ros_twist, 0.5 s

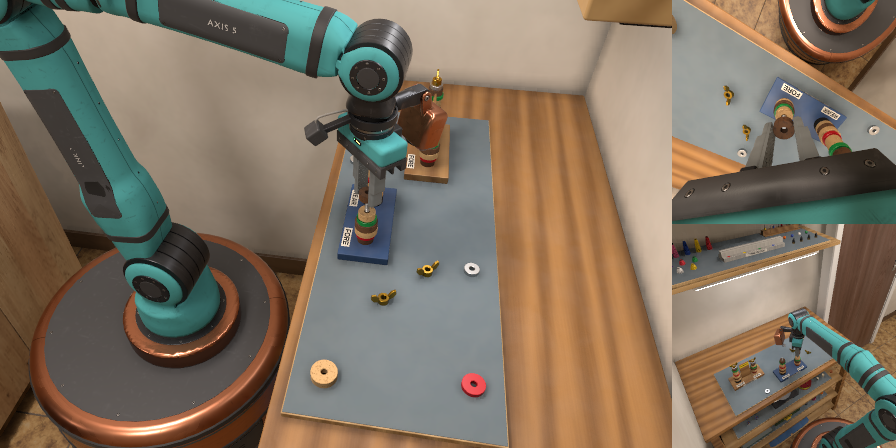R 471 -61 136, 0 0 -100, -64 77 0, 27. Camera 496 -712 712, -8 70 -71, 99 12 0

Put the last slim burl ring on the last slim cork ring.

twist: {linear: {x: 0.000, y: -0.001, z: -0.050}, angular: {x: 0.00, y: 0.00, z: 0.00}}
gripper: {position: 0.017}
